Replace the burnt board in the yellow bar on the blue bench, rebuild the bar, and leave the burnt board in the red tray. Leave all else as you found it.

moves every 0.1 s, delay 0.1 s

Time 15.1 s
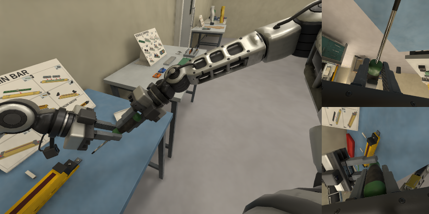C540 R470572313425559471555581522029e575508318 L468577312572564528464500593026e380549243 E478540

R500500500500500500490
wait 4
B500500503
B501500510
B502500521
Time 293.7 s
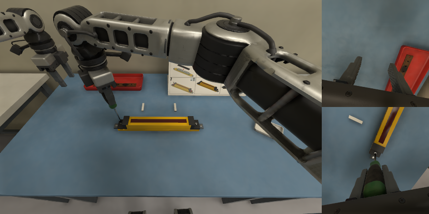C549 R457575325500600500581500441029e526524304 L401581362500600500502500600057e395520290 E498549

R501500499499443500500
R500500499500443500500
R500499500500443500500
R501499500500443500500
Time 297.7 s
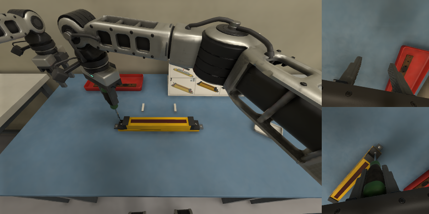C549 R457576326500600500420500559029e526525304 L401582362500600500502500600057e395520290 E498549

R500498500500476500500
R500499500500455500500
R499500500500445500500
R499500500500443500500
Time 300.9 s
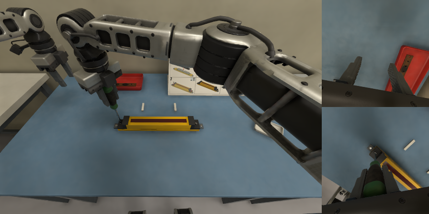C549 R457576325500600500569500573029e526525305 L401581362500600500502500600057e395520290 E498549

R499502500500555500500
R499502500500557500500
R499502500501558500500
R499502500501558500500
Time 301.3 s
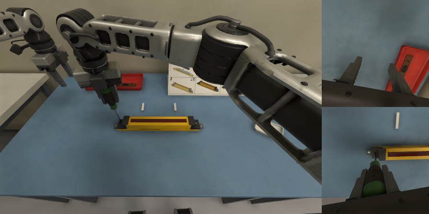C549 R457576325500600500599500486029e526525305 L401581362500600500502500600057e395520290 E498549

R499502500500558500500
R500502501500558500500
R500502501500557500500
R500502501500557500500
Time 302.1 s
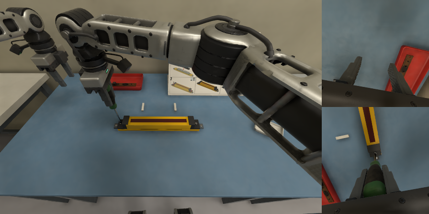C549 R456576325500600500480500402029e525525304 L401581362500600500502500600057e395519290 E498549

R501502501500558500500
R501502501500558500500
R501502500500558500500
R501502500500557500500
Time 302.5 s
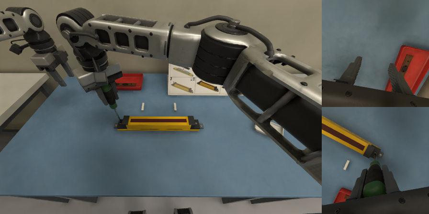C549 R457576326499600500412500452029e526525304 L401581362500600500502500600057e395519290 E498549

R501502500500557500500
R501502500500558499500
R501502500500558499500
R501502500500554500500
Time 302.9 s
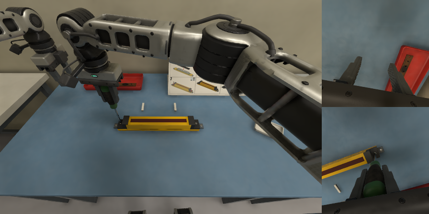C549 R457576326500600500406500535029e526525304 L401581362500600500502500600057e395519290 E498549

R501499500500532500500
R500497500
R500496500500500500500
R500496500500495500500
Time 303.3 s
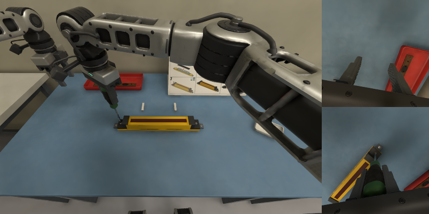C549 R457575326500600500419499559029e526524304 L401581362500600500502500600057e395519290 E498549

R500498500500475500500
R499499500500454500500
R499500500500445500500
R500500500500444500500
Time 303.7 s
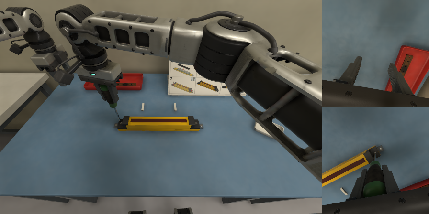C549 R457574326500600500400500496029e526524304 L401581362500600500502500600057e395519290 E498549

R500500500500443500500
R499500500500443500500
R499500500500443500500
R499500499500443500500
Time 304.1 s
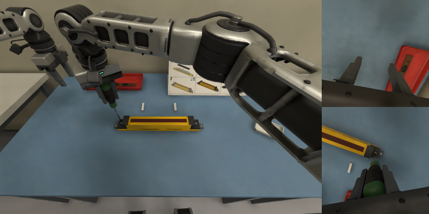C549 R457574326500600500438500422029e526524304 L401581362500600500502500600057e395519290 E498549

R500500499500443500500
R500500499500443500500
R500500500500443500500
R500500500500443500500
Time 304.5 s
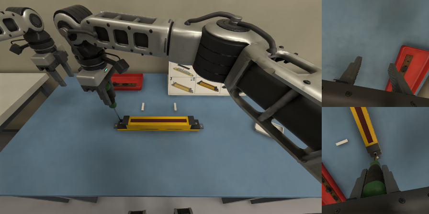C549 R457574325500600500508500400029e526524304 L401581362500600500502500600057e395519290 E498549

R500499499500443500500
R501499499500443500500
R501500499500442500500
R501500500500442499500
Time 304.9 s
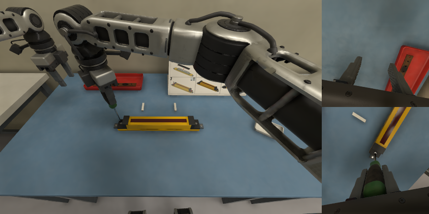C549 R457574325500600500587500451029e526524304 L401581362500600500502500600057e395519290 E498549

R500500500500443499500
R500500500499443500500
R501500500499443500500
R501499500500443500500
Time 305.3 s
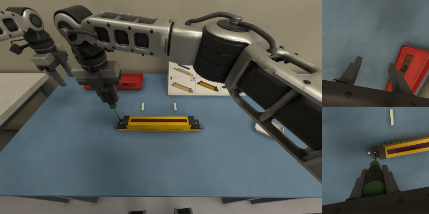C549 R457574325500600500594500534029e526524304 L401581362500600500502500600057e395519290 E498549

R501499500500443500500
R500500500500447500500
R500500500500467500500
R500500500500488500500
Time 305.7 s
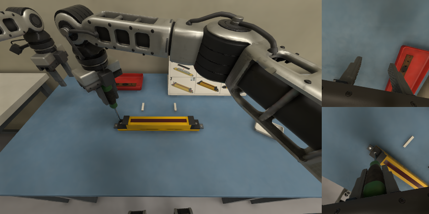C549 R457574325500600500557500582029e526524304 L401581362500600500502500600057e395519290 E498549

hold
hold
R500502500500500500500
R500504500
R500504500
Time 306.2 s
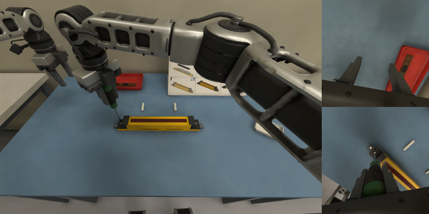C549 R457575325500600500557500582029e526525304 L401581362500600500502500600057e395519290 E498549

R500503500500503500500
R500502500500523500500
R500502500500544500500e501504500
R500502500500553500500
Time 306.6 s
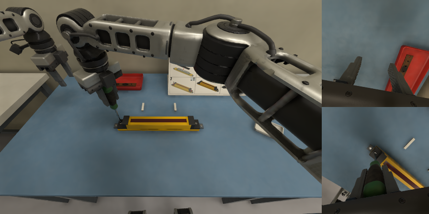C549 R457576325500600500574500567029e526525305 L401581362500600500502500600057e395520290 E498549

R499502500500555500500
R499502500500555500500
R499502500500555500500
R499502500500556500500
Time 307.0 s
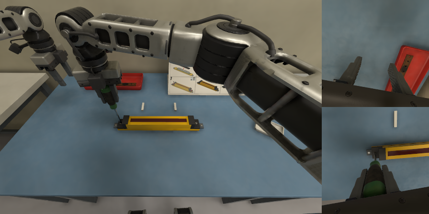C549 R457575325500600500598500482029e526525304 L401580362500600500502500600057e395519290 E498549

R499502501500556500500
R500502501500556500500
R500502501500556500500
R500502501500555499500
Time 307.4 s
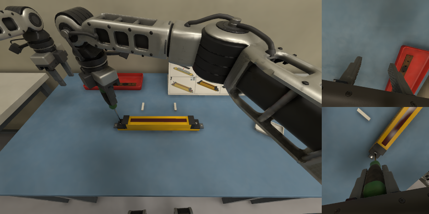C549 R457575325500600500561500421029e526524304 L401580362500600500502500600057e395519290 E498549

R500502501500555499500e499504499
R500502501500556499500 Le500498500
R501502501500556500500
R501502500500555500500e502503501
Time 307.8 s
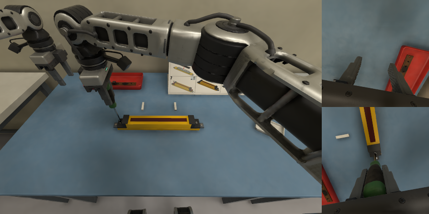C549 R457576326500600499483499401029e526525304 L401580362500600500502500600057e395519290 E498549

R501502500500555499500
R501502501500555499500
R501502500500555499500
R501502500500556500500
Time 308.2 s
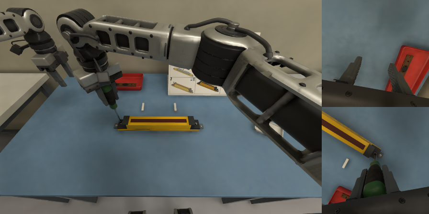C549 R457576326500600500416500445029e526526304 L401581362500600500502500600057e395519290 E498549

R501502500500556500500
R501502500499556500500
R501502500499552499500
R500502500499534499500
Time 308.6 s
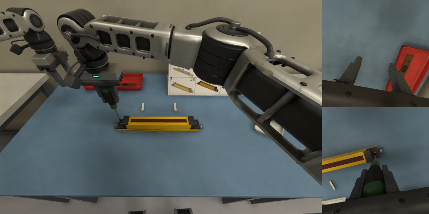C549 R457576326499600500403499523029e526526305 L401581362500600500502500600057e395519290 E498549

R500502500500514500500
hold
hold
R500499500499498500500
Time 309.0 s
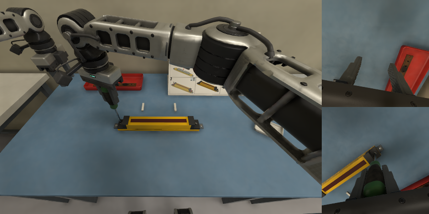C549 R457576326500600500409499540029e526526305 L401581362500600500502500600057e395519290 E498549

R500495500499494500500
R500484500500495500500
R501473500500497500500
R502473499500493501500
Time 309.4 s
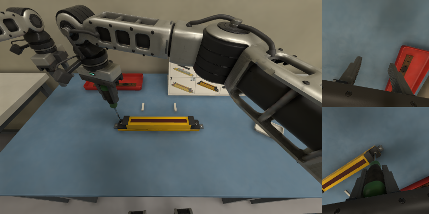C549 R457571326499600500406499535029e526522304 L401581362500600500502500600057e395519290 E498549

R505480499500486503500
R511491499501475507500
R516499499502464510500
R519503498504456512500
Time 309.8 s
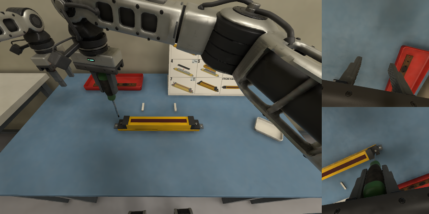C549 R462565325490599500401490499029e536522307 L401581362500600500502500600057e395519290 E498549

R520503497506453512500e543519509
R521503496509452513500
R521503497511452513500
R521503497514453513500
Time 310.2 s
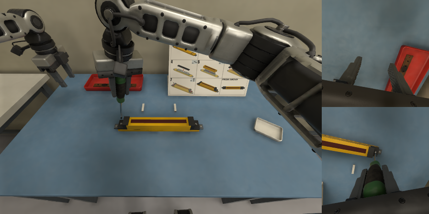C549 R470567324473596500423479439029e556531310 L401582362500600500502500600057e395520290 E498549

R520502497516454513500 L502499499
R520502497518454513500 L513497494500500496500
R521502497520455514500 L526494487500500492497
R521502497523457514500 L538491480500499488500
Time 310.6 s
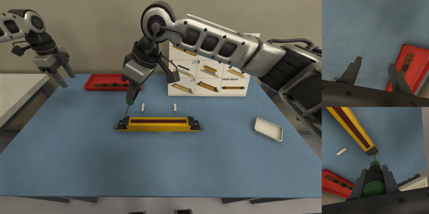C549 R478568322455589499485491402029e573539306 L405581360504600500502500600057e393519287 E498549

R521501497525458514500 L547488476501499485500
R521501497527459513500 L550487474501499484500
R521502497529460513500 L550487474500499484500e487501484
R521502497531462514500 L551488474499500484500e490500486
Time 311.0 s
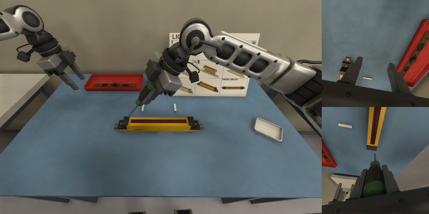C549 R488568321438579499542532415029e589547298 L424576349525597502501498600054e385519280 E498549

R521501497533463514500 L551487474500500484500e491501488
R521500497534466514500 L551486474500499484500e492504490
R519501497532470513500 L551486474500499483497e493505491
R515501498526478510500 L550487474500500483500e495503493
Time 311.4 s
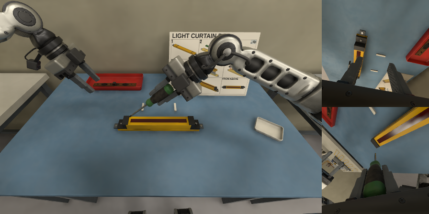C549 R498568319423563498562576479029e601553287 L449568336549587502499498600052e382519275 E498549

R510500499519485506500 L550486475500500484500
R505500500510492503500 L550486474500499484500
L550488475499499484500
L550493478499500485500
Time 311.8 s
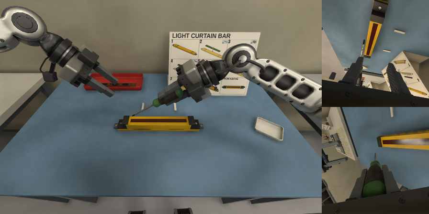C549 R501568319419559498559581502029e604554283 L468563326566575502498499600051e380521274 E498549

L548499482500500488500e508503512
L540507489500500492500
L530513496
L525518499500500498500
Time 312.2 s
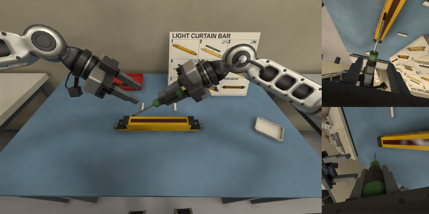C549 R501568319419559498559581502029e604554283 L486564319576565502498500600051e385523280 E498549

L523519501
L520517501
L516514501
L509508501
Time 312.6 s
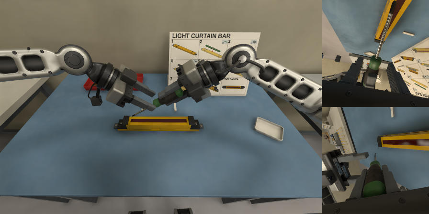C549 R501568319419559498559581502029e604554283 L497572319577564502498500600051e390525286 E498549

L503503500500500500460
L500500500500500500460
L500500500500500500460
L500500500500500500490e500495500
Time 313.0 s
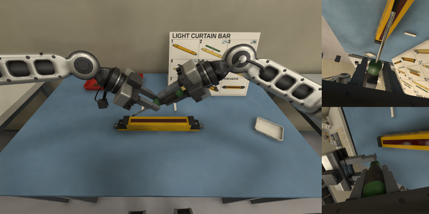C549 R501568319419559498559581502029e604554283 L497573319577564502498500600026e391526287 E498549

L500500500500500500490e500495500
L500500500500500500490e500498500
hold
L500499500
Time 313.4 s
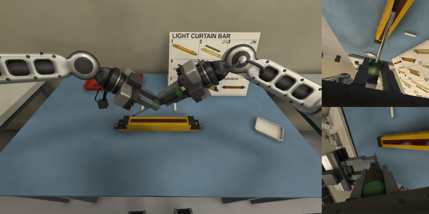C549 R501568319419559498559581502029e604555283 L497573319577564502498500600026e391525287 E498549

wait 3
B500500497
B499500489
B498500477
B496500465
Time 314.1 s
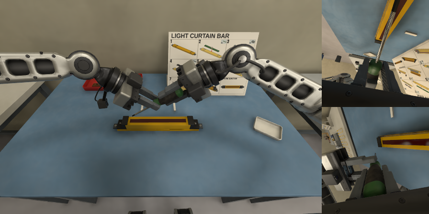C549 R501568319419559498559581502029e605554282 L498573319577564502498500600026e392524288 E498549

L501500500 B495500455
R501500499 B495500446
L501500500 B494501438
L501500500 B493501431
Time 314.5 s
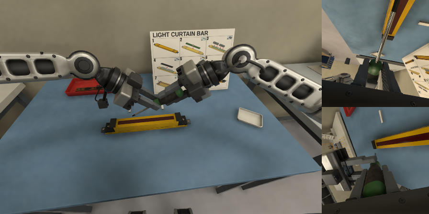C549 R501568319419559498559581501029e606554280 L498573319577564502498500600026e393525289 E498549

B493500426
B493500424
B493501423
R500500500 B493501424
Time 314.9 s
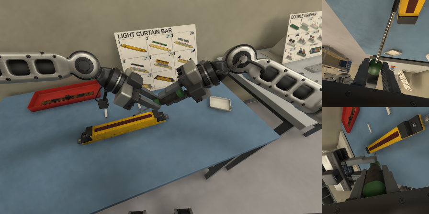C549 R501568319419559498559581501029e604554283 L498573319577564502498500600026e391525287 E498549

B493500427
B493500433
B494500440
B495501448
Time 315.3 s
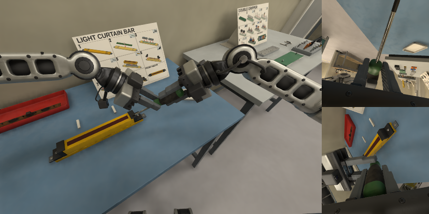C549 R501568319419559498559581501029e606554280 L498573319577564502498500600026e393524289 E498549

R499500500 B496500457
R499500500 B497500467
R499500500 B498500479
L499500500 B499500491
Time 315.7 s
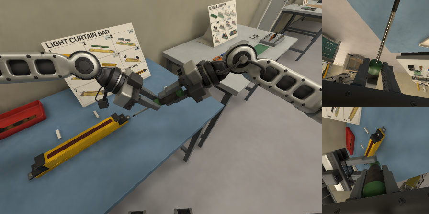C549 R501568319419559498559581502029e604555282 L498573319577564502498500600026e392525288 E498549

R498500500 L498500500
hold
hold
hold
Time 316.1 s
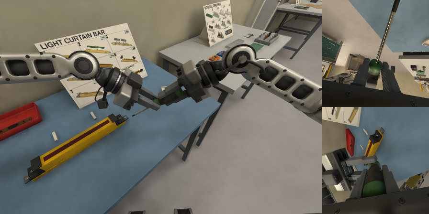C549 R501568319419559498559581502029e604555283 L497573319577564502498500600026e391525287 E498549

R500500500500500500531
hold
hold
hold
